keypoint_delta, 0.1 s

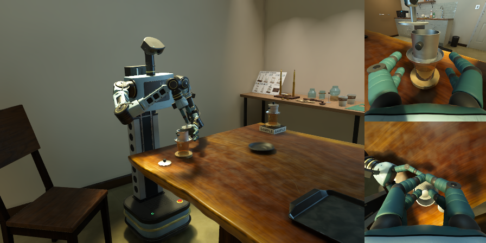R 22 393 1573, 39 92 4, 11 0 -99, 0, tips 19 -4 130, 19 6 130, -19 13 131, -19 -14 131. L 0 507 1619, -35 10 -93, -93 0 36, 90, tips 19 53 131, 19 -53 131, -19 -54 132, -19 53 131. Base. Camera 609, -1 25 97, 100 5 0

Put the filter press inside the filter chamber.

R500500500t500517490i500473482m500469482r500531482 L487503466505501498495501502t500497500i500505501m500504500r500495501 B500500500
